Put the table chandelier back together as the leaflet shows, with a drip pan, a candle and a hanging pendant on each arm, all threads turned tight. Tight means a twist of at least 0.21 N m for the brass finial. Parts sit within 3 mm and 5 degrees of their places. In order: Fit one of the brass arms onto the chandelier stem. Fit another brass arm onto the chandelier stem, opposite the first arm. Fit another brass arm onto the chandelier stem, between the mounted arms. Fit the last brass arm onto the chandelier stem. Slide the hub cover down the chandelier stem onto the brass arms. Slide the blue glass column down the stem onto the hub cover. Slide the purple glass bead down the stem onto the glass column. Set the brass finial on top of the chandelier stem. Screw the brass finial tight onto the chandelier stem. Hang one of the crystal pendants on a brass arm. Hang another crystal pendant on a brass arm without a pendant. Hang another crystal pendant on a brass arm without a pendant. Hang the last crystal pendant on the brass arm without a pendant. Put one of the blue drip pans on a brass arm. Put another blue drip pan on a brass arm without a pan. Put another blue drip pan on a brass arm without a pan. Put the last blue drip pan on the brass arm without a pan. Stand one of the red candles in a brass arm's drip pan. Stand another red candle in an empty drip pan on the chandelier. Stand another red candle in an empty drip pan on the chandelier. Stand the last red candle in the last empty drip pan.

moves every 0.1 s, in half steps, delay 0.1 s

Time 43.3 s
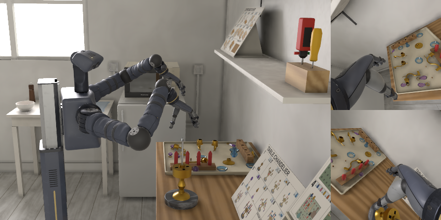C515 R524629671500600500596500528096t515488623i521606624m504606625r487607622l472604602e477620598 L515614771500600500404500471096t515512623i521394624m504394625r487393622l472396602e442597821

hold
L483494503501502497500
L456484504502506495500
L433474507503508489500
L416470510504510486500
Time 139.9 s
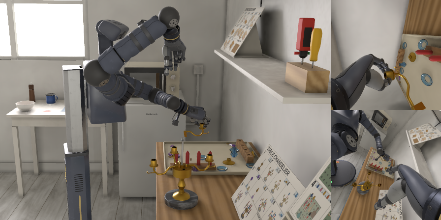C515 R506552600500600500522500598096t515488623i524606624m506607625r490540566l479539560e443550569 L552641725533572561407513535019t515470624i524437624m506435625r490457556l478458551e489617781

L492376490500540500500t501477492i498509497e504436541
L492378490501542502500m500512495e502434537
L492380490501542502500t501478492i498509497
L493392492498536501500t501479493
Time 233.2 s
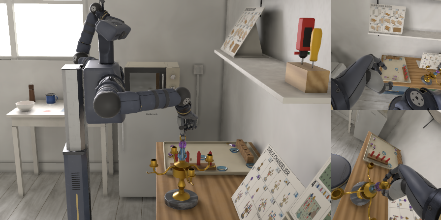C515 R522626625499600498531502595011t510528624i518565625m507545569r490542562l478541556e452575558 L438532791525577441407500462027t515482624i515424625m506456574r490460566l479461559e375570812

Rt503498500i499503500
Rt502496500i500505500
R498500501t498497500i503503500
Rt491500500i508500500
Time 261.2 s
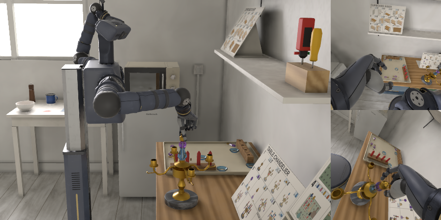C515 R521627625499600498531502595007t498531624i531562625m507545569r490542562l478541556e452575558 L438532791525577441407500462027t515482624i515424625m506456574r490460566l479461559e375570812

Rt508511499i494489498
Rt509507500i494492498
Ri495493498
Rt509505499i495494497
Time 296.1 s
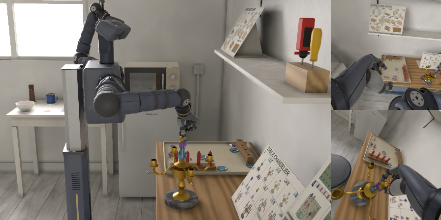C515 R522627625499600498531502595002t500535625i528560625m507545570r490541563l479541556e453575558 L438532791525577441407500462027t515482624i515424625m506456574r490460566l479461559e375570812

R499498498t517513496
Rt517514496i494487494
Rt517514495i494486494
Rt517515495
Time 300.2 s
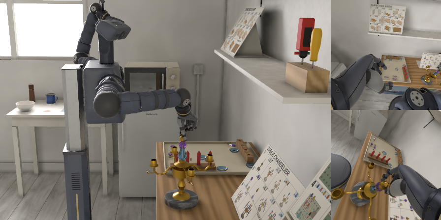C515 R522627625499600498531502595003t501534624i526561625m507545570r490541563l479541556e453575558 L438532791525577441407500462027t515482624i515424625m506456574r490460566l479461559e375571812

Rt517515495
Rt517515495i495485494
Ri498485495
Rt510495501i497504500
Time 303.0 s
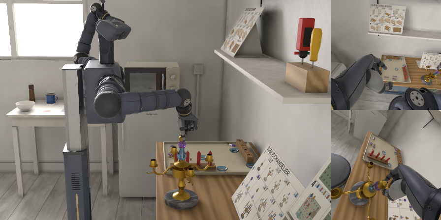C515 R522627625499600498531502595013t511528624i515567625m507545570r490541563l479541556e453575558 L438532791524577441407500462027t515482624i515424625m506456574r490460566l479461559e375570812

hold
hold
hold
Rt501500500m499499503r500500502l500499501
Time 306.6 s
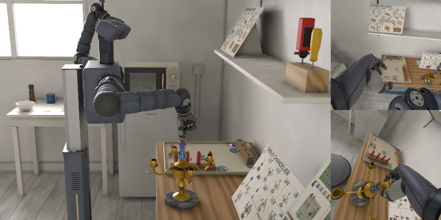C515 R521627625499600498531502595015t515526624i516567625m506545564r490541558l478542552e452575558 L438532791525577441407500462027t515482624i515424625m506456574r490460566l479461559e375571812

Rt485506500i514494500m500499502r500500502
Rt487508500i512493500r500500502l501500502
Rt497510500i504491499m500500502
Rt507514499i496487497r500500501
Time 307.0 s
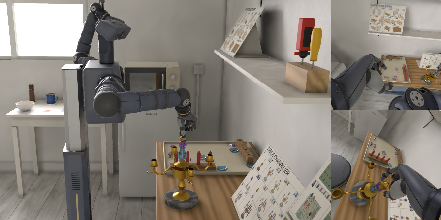C515 R521627625499600498531502595009t498529624i532562626m506544567r490541561l479541555e452575558 L438532791525577441407500462027t515482624i515424625m506456574r490460566l479461559e375571812

Rt514517498i491483495r500500501
Rt515510499i492486495m500500501
Rt515510499i492487495
Rt515510498i492487494r500500501l500500501
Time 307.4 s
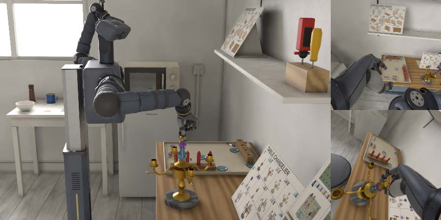C515 R521627625499600498531502595002t502534624i529558625m506544569r490541562l479541555e452575558 L438532791525577441407500462027t515482624i515424625m506456574r490460566l479461559e375571812

Rt516511497
Rt517513496i493486493
Rt518513495i493486493
Rt518514495i492486493
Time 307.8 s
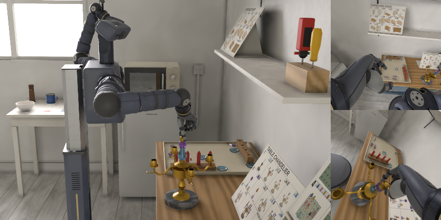C515 R521627625499600498530502595005t501532623i525560625m506544569r490541562l478541556e453575558 L438532791525577441407500462027t515482624i515424625m506456574r490460566l479461559e375571812

Rt519515495i494485494m500500501
Ri497483494
Rt511496501i497502500
Rt510493501i497505500
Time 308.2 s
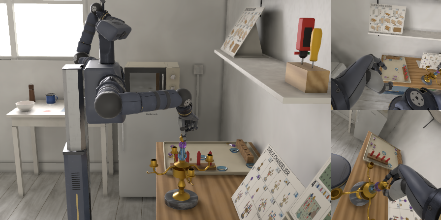C515 R523627625499600499530502595007t507531623i517563625m506544570r490541562l478541556e453575558 L438532791524577441407500462027t515482624i515424625m506456574r490460566l479461559e375571812

Rt510492501i498506500
Rt502496500i502504500
Rt491500500i508500500
Rt484504500i514496500
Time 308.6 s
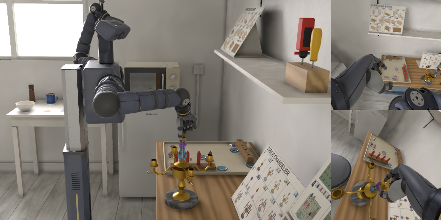C515 R521627625499600498531502595018t515523624i516569625m506544570r490541562l478541556e452575558 L437532791525576440407500462027t515482624i515424625m506456574r490460566l479461559e375571812

Rt484508500i515492500
Rt491509500i508491499
Rt502513500i499488498
Rt511516498i492484495
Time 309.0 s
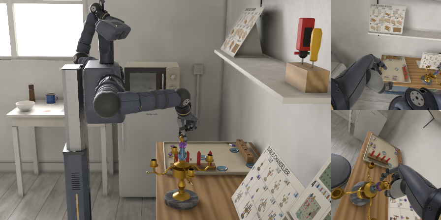C515 R521627625499600498531502595004t499533624i531559625m506544570r490541562l478541556e452575558 L438532791525577441407500462027t515482624i515424625m506456574r490460566l479461559e375571812

R501500502t514516497i491483494
Rt515510499i492487496
Rt515510498i492487495
Rt515511497i492487494
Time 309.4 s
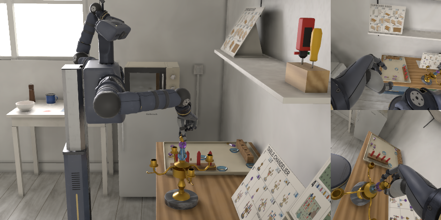C515 R521627625499600498531502595003t502533624i528558625m506544570r490541562l478541556e452575558 L438532791525577441407500462027t515482624i515424625m506456574r490460566l479461559e375571812

Rt516513496
Rt517514496i493487494
R503500496t518515495
Ri494486494
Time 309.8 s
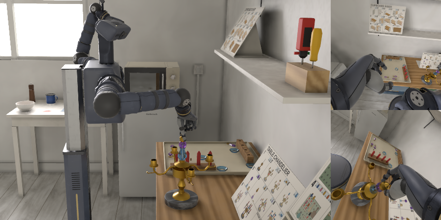C515 R521627625499600499530502595006t502531623i523561626m506544570r490541562l478541556e453575558 L438532791525576440407500462027t515482624i515424625m506456574r490460566l479461559e375571812

Rt518516495
hold
Rt511510497i500488496
Rt510499500i499499499
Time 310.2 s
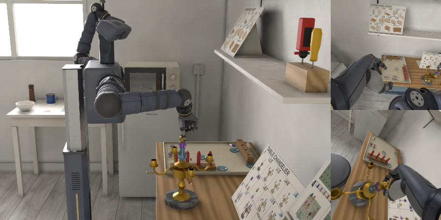C515 R523627625499600499530502595007t507531623i517562625m506544570r490541562l478541556e453575558 L438532791524577441407500462027t515482624i515424625m506456574r490460566l479461559e375571812

Rt510492501i498506500
Rt509492501i498506500
hold
Rt500498500i500502500
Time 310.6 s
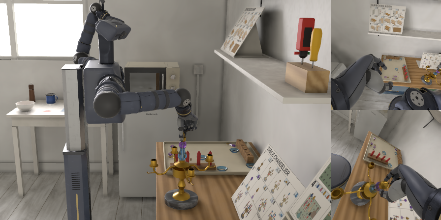C515 R521627625499600498531502595018t516523624i515568625m506544570r490541562l478541556e452575558 L438532791525577441407500462027t515482624i515424625m506456574r490460566l479461559e375571812

R501500502
Rt500501500i500499500
Rt500501500i500501500m500500502r500500501l500500501
Rt499501501r500500502l501498503
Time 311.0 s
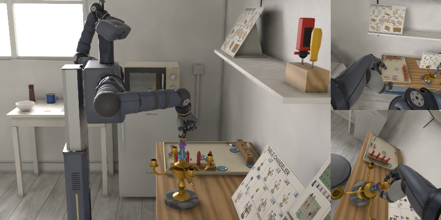C515 R522627625499600498531502595018t516523624i515569625m506544570r490541563l478541557e452575558 L438532791525577441407500462027t515482624i515424625m506456574r490460566l479461559e375571812

Rm500500502
R500498500500496500500t499500500i500501500m500500502r500500502
R500494500500488500500r500500502l500500501
R500490500500480500500t500499500i500501500m500500502
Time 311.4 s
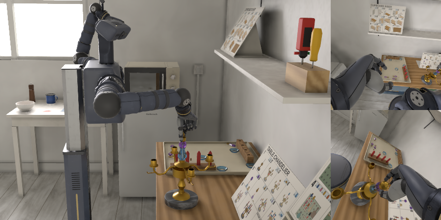C515 R521627625499600498528502596019t515523624i515571625m506544572r490541565l479539559e453575558 L438532791525577441407500462027t515482624i515424625m506456574r490460566l479461559e375571812

R500486500500474500500
R500484500500472500500t500498500i500501500
R502484499500472500500
R500486500501472502500i500501500
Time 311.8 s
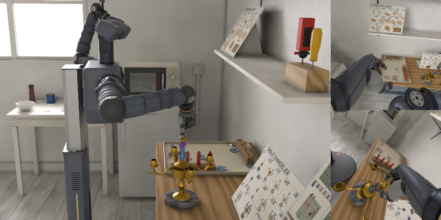C515 R522623625500600498509502600021t515522624i515572625m506544574r490541566l479539560e457580558 L438532791525577441407500462027t515482624i515424625m506456574r490460566l479461559e375571812

R500486500501470502500
R500486500500470500500t501499500i500501500
R500486500502472499500
R500484500503472501500t500498500i500501500
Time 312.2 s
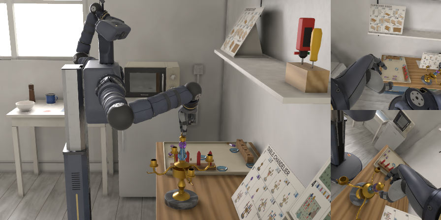C515 R522620625500600499487501599022t515521624i515573626m506544574r490541566l479539560e464586559 L438532791525577441407500462027t515482624i515424625m506456574r490460566l479461559e375571812

R500484500501470502500
R500486500500474500500i500501500
R500490500500480500500
R500494500498486501500
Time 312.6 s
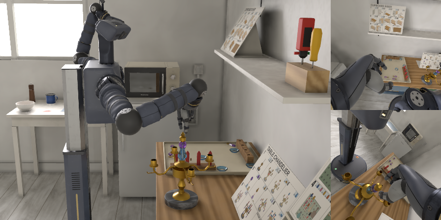C515 R522617625500600500467500594024t515520624i515574626m506544574r490541566l479539560e470592562 L438532791525577441407500462027t515482624i515424625m506456574r490460566l479461559e375571812

R500496500
R500498500500498500500
hold
hold
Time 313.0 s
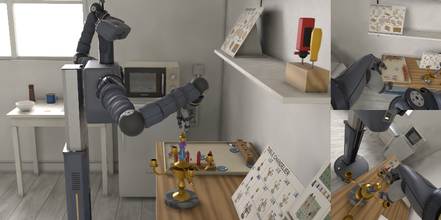C515 R522616625500600500462500593024t515520624i515574626m506544574r490541566l479539560e473593563 L438532791525577441407500462027t515482624i515424625m506456574r490460566l479461559e375571812

Rt500499500i500502500m500499501
Rt500493501i501509501m499500509
Rt500482501i504520501m498510531
Rt500474500i505523500m499540547
Rt500476498i506520498m500553540
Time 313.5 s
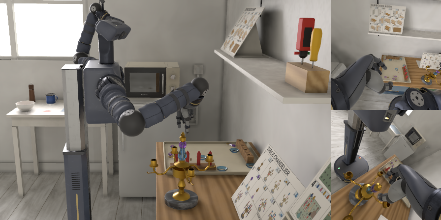C515 R522616625500600500462500593054t515503626i519593627m505553606r490541566l479539560e473593563 L438532791525577441407500462027t515482624i515424625m506456574r490460566l479461559e375571812

Rt500484497i505512498m502550520
Rt500493498i503507498m502530503
hold
hold
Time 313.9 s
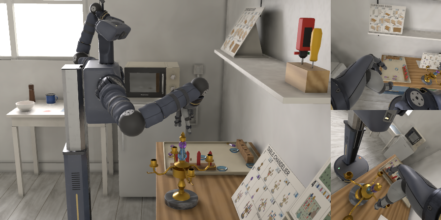C515 R522616625500600500462500593096t515488623i523604625m506603626r490541566l479539560e473593563 L438532791525577441407500462027t515482624i515424625m506456574r490460566l479461559e375571812

R497506499t500510501i501496500m500494500
R497512499t500517502i501490500m500487501
R499518498m500487500
R499522498t500512500m500488500
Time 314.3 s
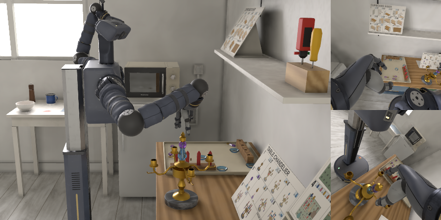C515 R521618625500600500462500593080t515500625i524594627m506596626r490541566l479539560e472593563 L438532791525577441407500462027t515482624i515424625m506456574r490460566l479461559e375571812

R499528498t500511500i500494499m500488500
R500532500t500511500i500490500m500488500
R498532501t500511500i500489500m500488500
R500528500t500510500i500489500m500489500
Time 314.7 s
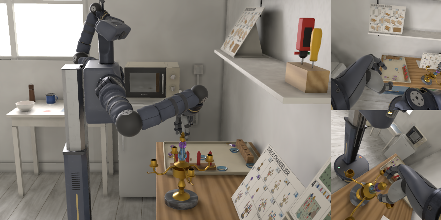C515 R521625625500600500462500593052t515514625i524583626m506580625r490541566l479539560e470593562 L438532791525577441407500462027t515482624i515424625m506456574r490460566l479461559e375571812

R500516500t500502500i500490500m500495500
Rt500502500i500495500m500496500
Rt500501499
Rt501511498i499496499m500494498r500500498l500500498
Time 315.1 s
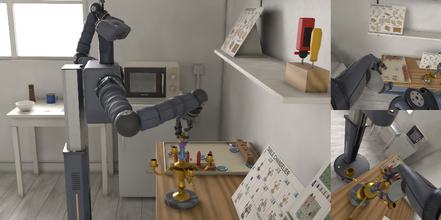C515 R521628625500600500462500593040t515518625i524574626m506574625r490541566l479539560e470593562 L438532791525577441407500462027t515482624i515424625m506456574r490460566l479461559e375571812

Rt500506500i500491500m500493500r500499500l501500500
Rt500510500i500488500m500489500
Rt500502501i500496500m500499501r500500501l500500501
Rt501514497i499495498m500495498r500501498l500500499
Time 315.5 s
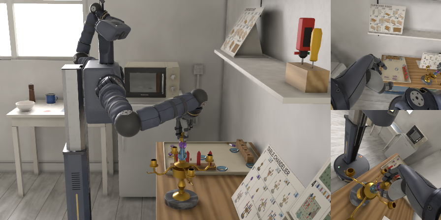C515 R521627625500600500462500593023t515527625i524565626m506565626r490540566l479539560e470593562 L438532791525577441407500462027t515482624i515424625m506456574r490460566l479461559e375571812

Rt502526491i498491496m499490495r500500497l500500497
Rt503533486i498486495m499485493r500500497
Rt503531487r500500497l501500497
Rt504532487i498484495m500483493r500500497
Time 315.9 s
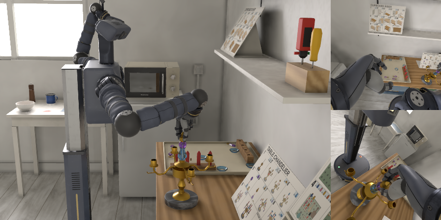C515 R521628624500600500462500593020t515530624i523564625m506565625r490540563l479539557e470593562 L438532791525577441407500462027t515482624i515424625m506456574r490460566l479461559e375571812

Rr500500497l501501498
Rm499483493r500500497l500500498
Rt503532486i498485495l500500498
R501500502500502500500i498486495m499485493r500501497l500500498
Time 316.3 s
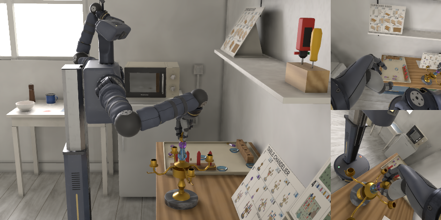C515 R521628625500600500462500593019t516529624i523563625m506564625r490540560l479540554e470593562 L438532791525577441407500462027t515482624i515424625m506456574r490460566l479461559e375571812

R501500502500506500500t503531487m500485494l500501498
R501500502500512500500
R501500502500518500500
R501500502500520500500t503530488i499487496r499501499l500501499
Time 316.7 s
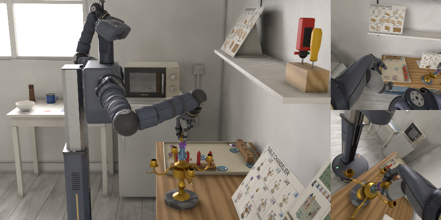C515 R521628625500600500470500595019t515529624i523563625m507565625r490541557l479540552e467591561 L438532791525577441407500462027t515482624i515424625m506456574r490460566l479461559e375571812

R501500502500520500500t503529488
R501500502500522500500i498488496l500501499
R501500502500522500500t505528489i498489496m499485494r500502499
R501500502500522500500t506527490i498490497m499486494
